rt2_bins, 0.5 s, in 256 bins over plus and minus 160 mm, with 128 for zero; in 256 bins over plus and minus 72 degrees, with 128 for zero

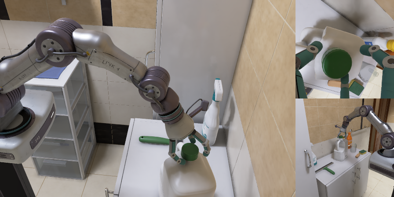R 615 -69 288, 49 -6 -87, 4 -99 10, 65, tips 0 -45 124, 29 17 123, -34 20 123. Camera 532 -557 835, -7 79 -61, 99 10 2

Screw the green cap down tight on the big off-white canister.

0 120 132 126 103 164 218 107 128 129 127 128 128 128 131 127 128
